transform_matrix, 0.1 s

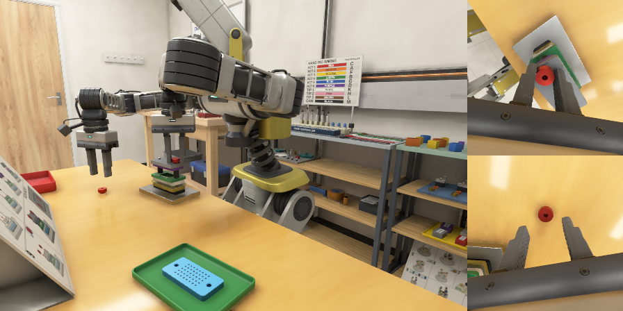R 436 -122 66, 0 0 -100, 57 -82 0, 45. L 262 28 114, 0 0 -100, 87 -49 0, 24. Base. Camera 531 752 290, -52 -82 -22, -84 54 0
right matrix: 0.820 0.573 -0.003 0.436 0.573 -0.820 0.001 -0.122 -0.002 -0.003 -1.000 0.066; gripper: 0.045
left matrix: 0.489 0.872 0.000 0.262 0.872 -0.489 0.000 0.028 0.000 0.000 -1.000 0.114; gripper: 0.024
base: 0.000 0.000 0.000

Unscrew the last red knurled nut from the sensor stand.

right matrix: 0.820 0.573 -0.004 0.436 0.573 -0.820 0.001 -0.122 -0.002 -0.003 -1.000 0.065
left matrix: 0.048 0.999 0.000 0.262 0.999 -0.048 0.000 0.027 0.000 0.000 -1.000 0.114; gripper: 0.000
